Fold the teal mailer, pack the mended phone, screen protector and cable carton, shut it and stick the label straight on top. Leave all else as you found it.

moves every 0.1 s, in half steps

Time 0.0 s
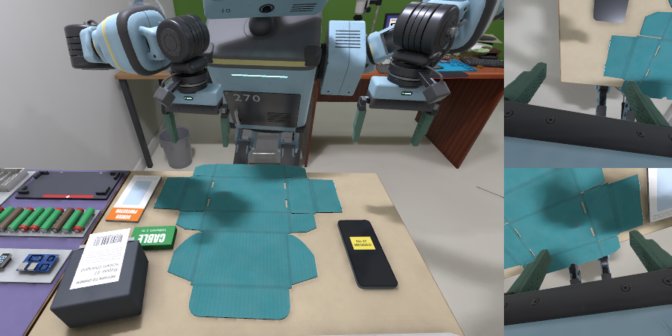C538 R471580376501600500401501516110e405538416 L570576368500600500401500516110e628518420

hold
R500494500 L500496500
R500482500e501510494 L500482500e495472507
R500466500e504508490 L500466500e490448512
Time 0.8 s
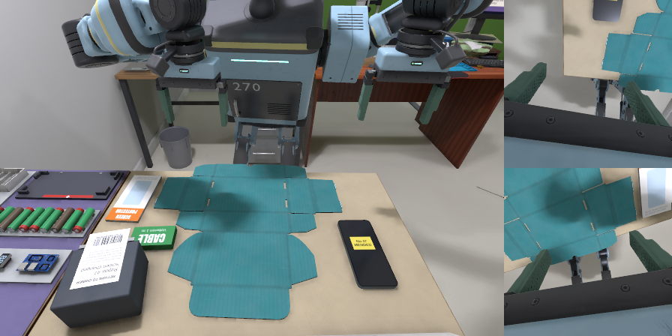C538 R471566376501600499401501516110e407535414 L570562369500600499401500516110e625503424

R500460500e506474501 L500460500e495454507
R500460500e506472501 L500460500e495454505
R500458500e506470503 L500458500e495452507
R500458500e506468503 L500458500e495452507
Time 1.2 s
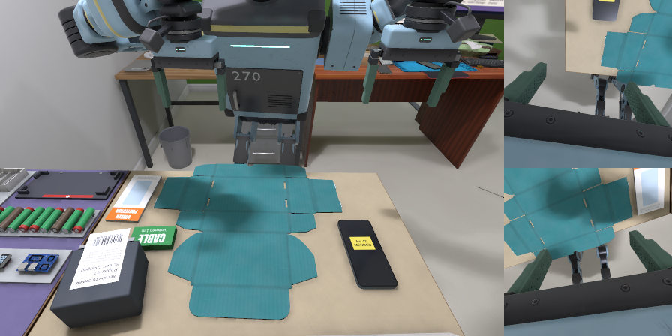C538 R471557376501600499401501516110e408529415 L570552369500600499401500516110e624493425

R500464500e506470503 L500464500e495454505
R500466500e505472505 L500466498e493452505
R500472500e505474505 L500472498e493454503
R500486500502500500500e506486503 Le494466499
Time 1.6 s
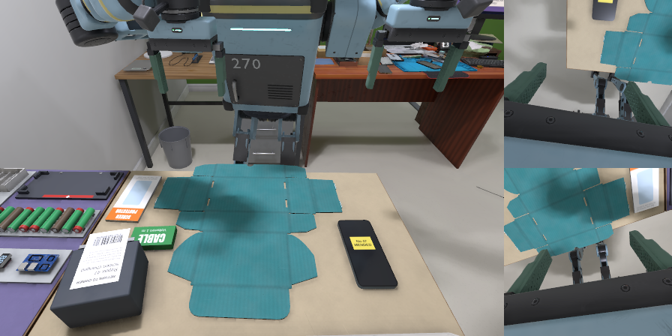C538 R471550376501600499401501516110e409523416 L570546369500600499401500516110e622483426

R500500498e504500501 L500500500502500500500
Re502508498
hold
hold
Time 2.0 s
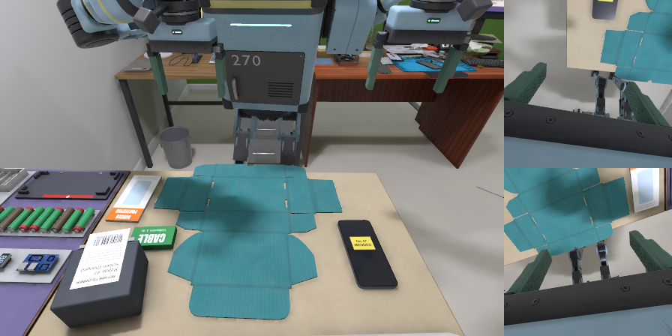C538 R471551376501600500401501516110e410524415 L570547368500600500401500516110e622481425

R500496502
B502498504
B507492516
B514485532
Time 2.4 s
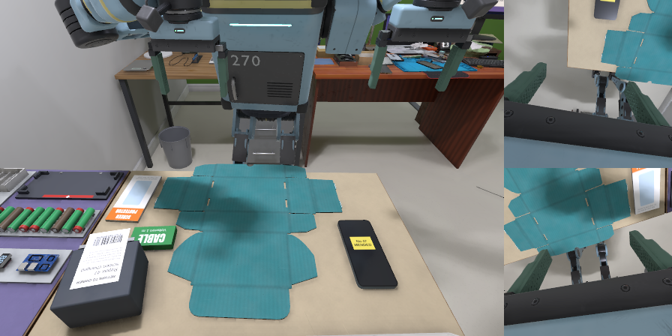C538 R472551374500600500401500513110e410523413 L572546369500600500401500513110e621481426

B518480540
B517481537
B511488524
hold
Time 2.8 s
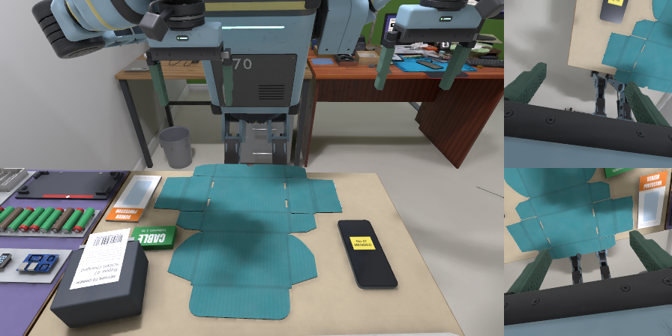C538 R475551364501600500400501504110e410523397 L574546369500600500400500504110e620481432

hold
hold
hold
hold
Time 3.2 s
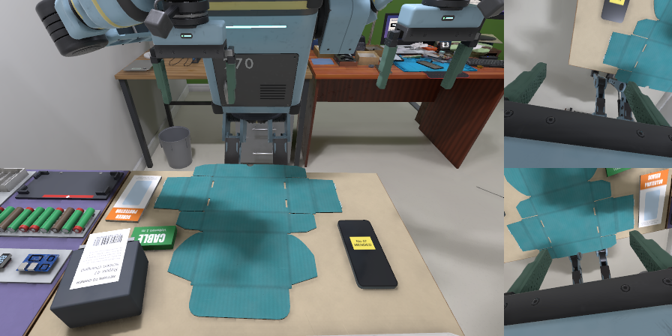C538 R476551365501600500400501504110e411523397 L575546370500600500400500504110e620481432

hold
hold
hold
hold
hold
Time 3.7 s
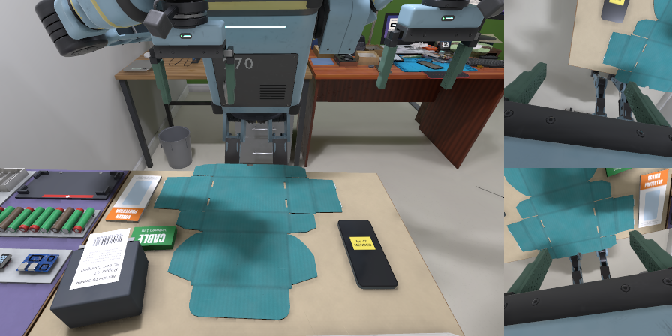C538 R476551365501600500400501504110e410523397 L575546370500600500400500504110e620481432

E492501
E470504
E444507
E428509
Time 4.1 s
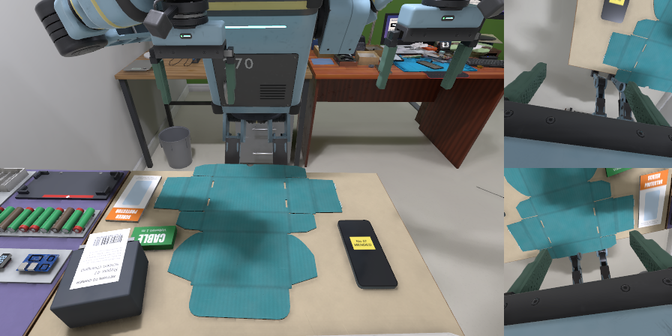C538 R476551365501600500400501504110e410523397 L575546370500600500400500504110e620481432

E435508
hold
hold
hold
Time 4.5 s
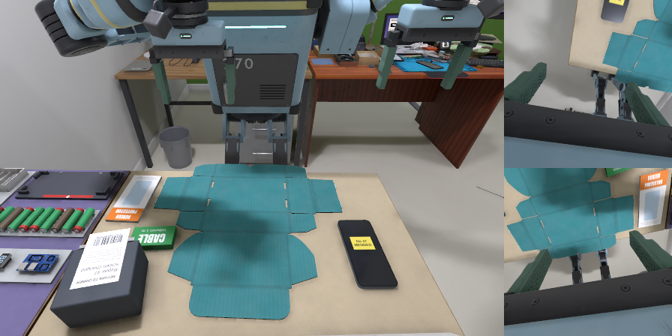C538 R476551365501600500400501504110e410523397 L575546370500600500400500504110e620481432

hold
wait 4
L504500500
L510500502500496500500
L518498503498494500500
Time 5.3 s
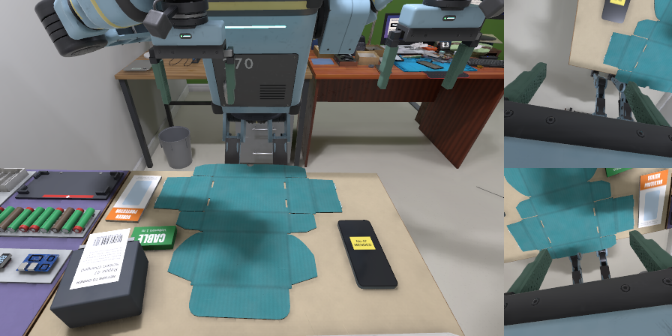C538 R476551365501600500400501504110e410523397 L576546370500600500400500503110e620481433

L526498505498492500500
L532498507498490500500e515502523
L538498509498486500500e517502527
L545500512498484500500e523506533
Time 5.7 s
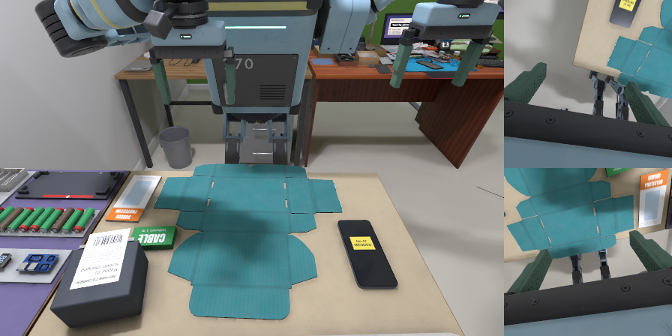C538 R476551365501600500400501504110e410523397 L583546371500600498400500495110e624482438

L551502516496482502500e527510537
L555504518496480502500e530514541
L557506520498480504500e532518541
L555512524498478504500e534524543
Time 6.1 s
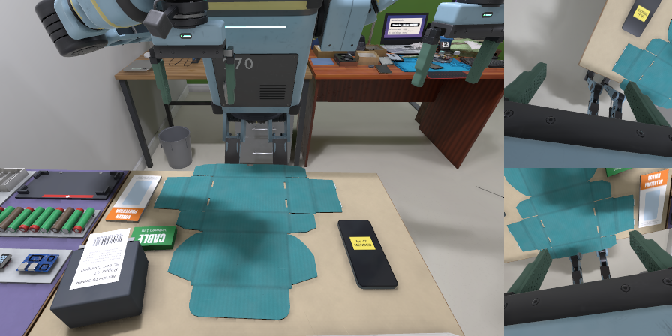C538 R476551365501600500400501504110e410523397 L594546375498600496402497481110e630485446

L555518526498478506500e534530545
L551524528500478508500e534536545
L545528530500478510500e534542543
L537534531500480510500e534548543
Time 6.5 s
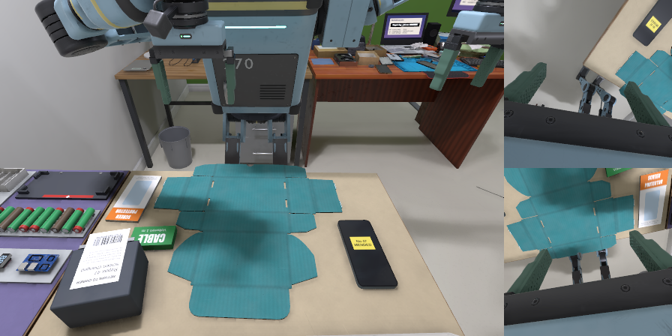C538 R476551365501600500400501504110e410523397 L606551381493600494407491465110e638493456

L529540529500480512500
L517546527503482514500
L505550524505486514500
L493554522505488516500e525568517
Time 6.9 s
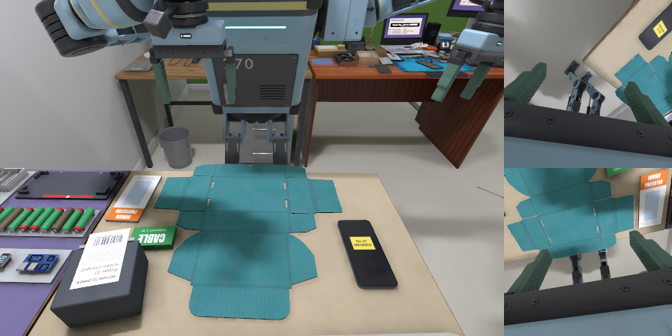C538 R476551365501600500400501504110e410523397 L610561387483598494413482453110e644505463

L481556517505490516500e524580511
L466556511505494516500e518578499
L454554508505498516500e512576490
L442550504505502516500e507574480
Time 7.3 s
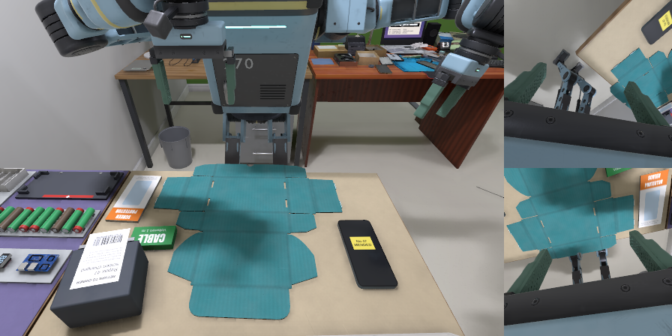C538 R476551365501600500400501504110e410523397 L604573390472596496419474448110e648522463

L432546501505506514500e503574470
L426540499502508512500e499568462
L418534499502512510500e492562454
L414524497502514508500e488552446
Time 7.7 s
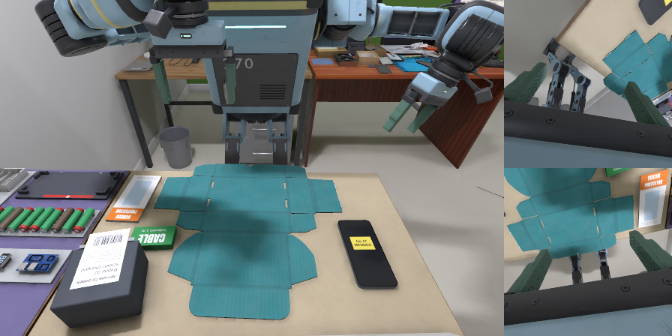C538 R476551365501600500400501504110e410523397 L588582390463593500418467452110e648537455

L412520499502516504500e482542437
L412516501500518502500e480532437
L412510503498520500500e475524433
L418508505498520498500e473514433
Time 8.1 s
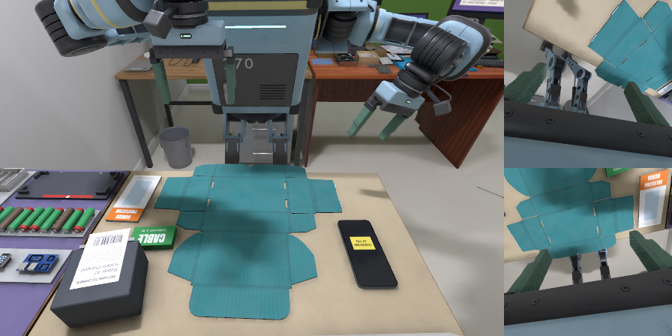C538 R476551365501600500400501504110e410523397 L569585390462592506413466463110e643545441

L424504509496520496500e469510435
L430502511496520494500e470500437
L436502512496518492500e466494437
L444500512494518490500e466484441
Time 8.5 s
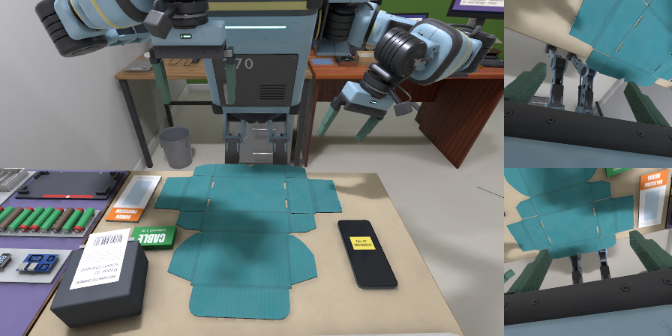C538 R476551365501600500400501504110e410523397 L553586392467594509408470477110e636545427

L452500512494518488500e466478445
L458500514494518488500e470476451
L466500513492516488500e466474455
L472502511492514488500e470474461
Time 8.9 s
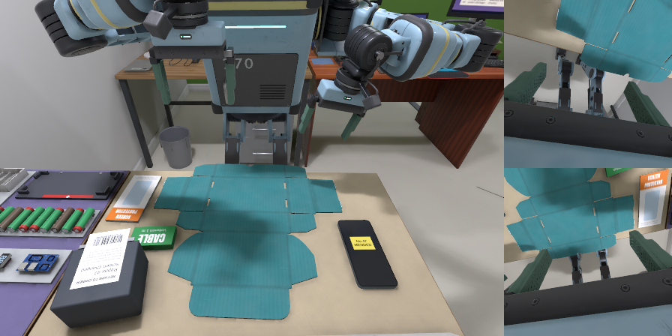C538 R476551365501600500400501504110e410523397 L544586395477597507403477491110e629540416

L478500509492512488500e471472465
L482500509494510488500e471474469
L488500506494508490500e477474477
L492502504494508490500e481476481
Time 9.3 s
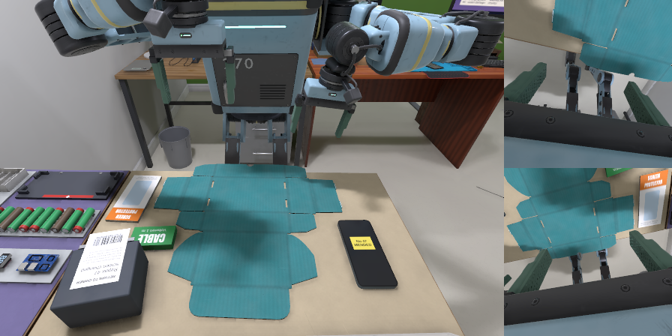C538 R476551365501600500400501504110e410523397 L540586396485599503401485499110e624534410

L494502504496506492500e483482485
L494500504496506494500
L498500502498504494500e490488490
hold
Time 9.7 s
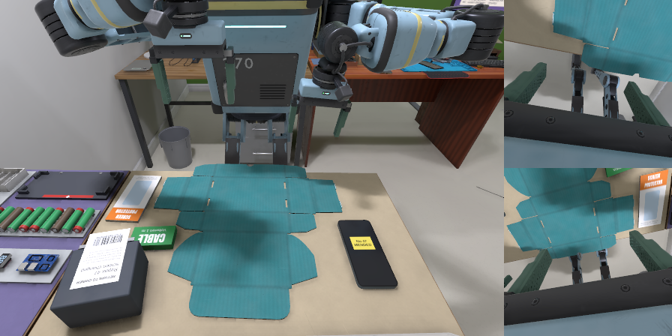C538 R476551365501600500400501504110e410523397 L539587397491600501401491504110e621531407

L498500500
L498500500498500500500
L500500500
L500500500500500500500
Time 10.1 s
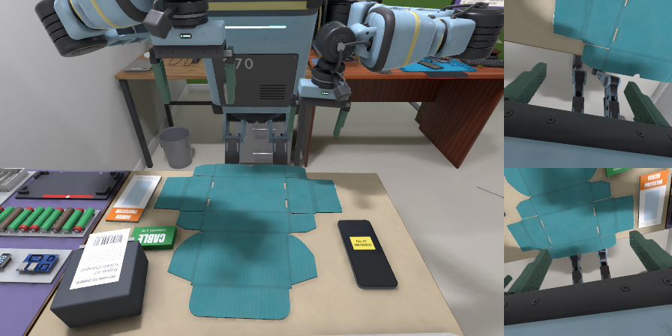C538 R476551365501600500400501504110e410523397 L539587397491600500400491504110e620531406

hold
L500500500
R502502502500502498500
R506502506502502496500
R512504508504504492500e494502502
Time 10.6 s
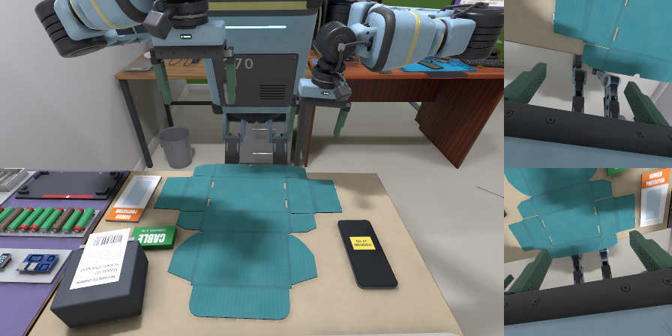C538 R476551366502600500400502505110e410524397 L539587397491600500400491504110e620531406

R518506511506508490500e496496502
R521506515507510486500e494498502
R527504521509512482500e488500504
R531506525513514479500e488502504
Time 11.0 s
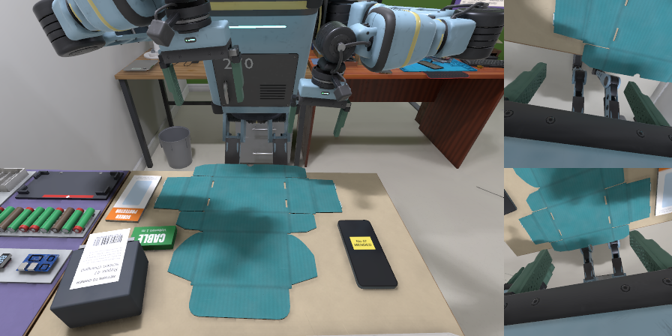C538 R481552369513599505401512512110e408524398 L539587397491600500400491504110e620531406

R535502529517518477500e488504504
R539500533519520475500e484502507
R543498536523524473500e484502507
R546490540529528471500e480502509
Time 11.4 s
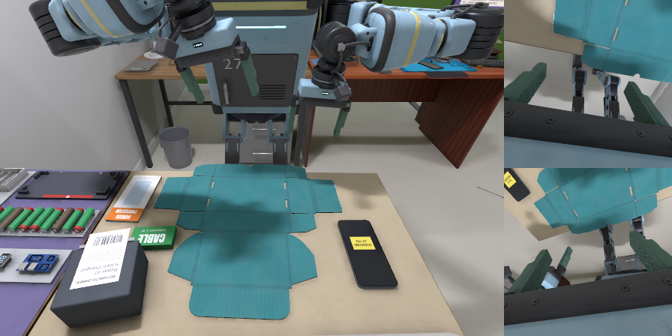C538 R489552376531594516408526529110e405524399 L539587397491600500400491504110e620531406

R550484544535530469500e480504509
R552474544539532468500e480506509
R554464544545536470500e482504509
R554456542553540470500e482506509
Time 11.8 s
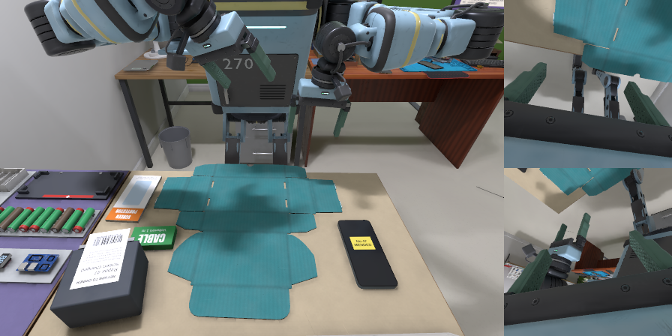C538 R500547385556577530426532559110e402524401 L539587397491600500400491504110e620531406

R551448538559542470500e478504511
R549438532565544471500e478506511
R545428524571544473500e480504511
R541424514579546475500e482504511
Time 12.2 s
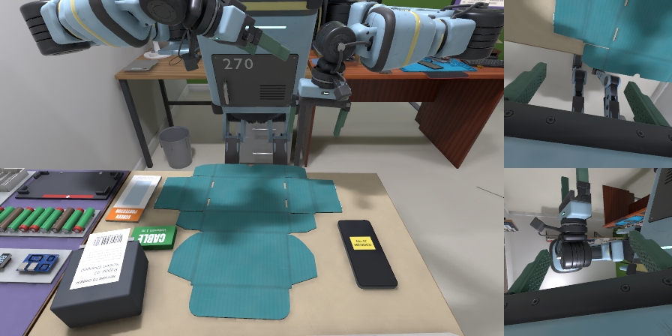C538 R511534392580547537455508589110e398525403 L539587397491600500400491504110e620531406

R534424501585546477500e482506511
R528424487591544477500e482506511
R519430471597542478500e482506511
R510438458601542480500e478508513
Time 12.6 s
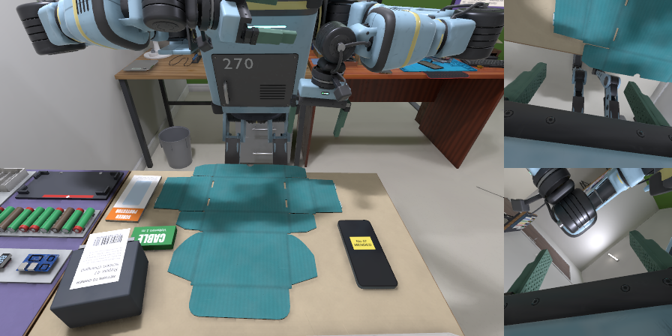C538 R517518390596510526482452586110e394525405 L539587397491600500400491504110e620531406

R502452446605542482500
R493468434607540484500
R485486429609540484500
R479506425609540484500
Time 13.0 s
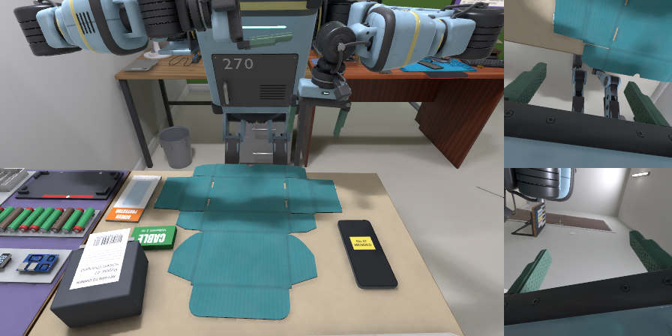C538 R516511376599489494491404528110e390527408 L539587397491600500400491504110e620531406

R471526425609540484500
R465546427610540486500
R460566437608540486500
R454582450606542488500
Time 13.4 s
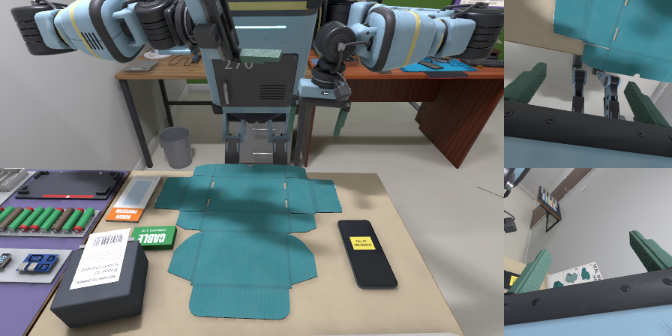C538 R509520361591498458477414454110e386527411 L539587397491600500400491504110e620531406

R449594462604544488500
R445602478600546490500
R442610496594546494500e483500515
R438612512590546499500e485490515
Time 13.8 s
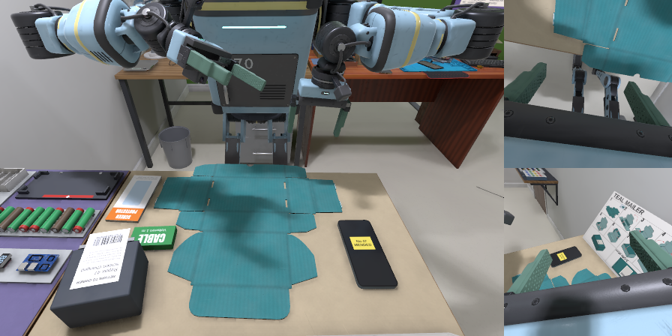C538 R497542357574531441450467420110e383529414 L539587397491600500400491504110e620531406

R437608526584546501500
R437604540578546503500
R438596552572546507500
R436588560568544509500
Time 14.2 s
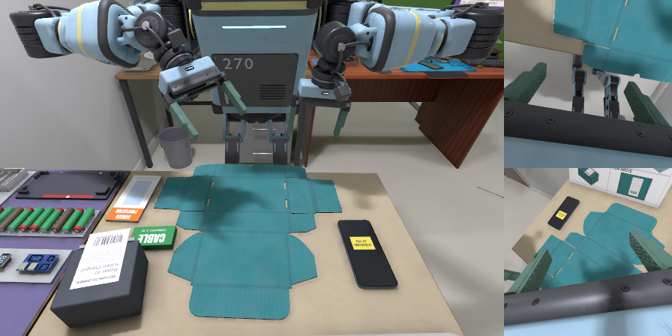C538 R483564365553566447424511436110e380530417 L539587397491600500400491504110e620531406

R438576566562540512500
R441566570557538514500
R445554570551536516500
R449544568545532516500
